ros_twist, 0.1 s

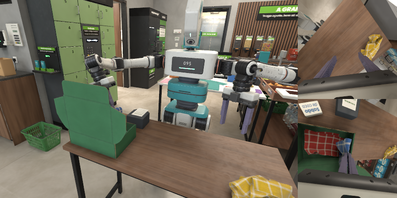R 585 -268 199, 1 37 -93, -2 93 37, 4. L 460 292 192, 6 1 -100, 56 83 4, 90. Base. Camera 1186 205 558, -85 -38 -36, -42 91 2

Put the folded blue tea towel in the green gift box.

right_twist: {linear: {x: 0.001, y: -0.070, z: -0.052}, angular: {x: 0.15, y: -0.04, z: -0.02}}
right_gripper: {position: 0.003}
left_twist: {linear: {x: 0.000, y: 0.000, z: 0.000}, angular: {x: 0.00, y: 0.00, z: 0.00}}
left_gripper: {position: 0.090}
cmd_vel: {linear: {x: 0.000, y: 0.000}, angular: {z: 0.00}}
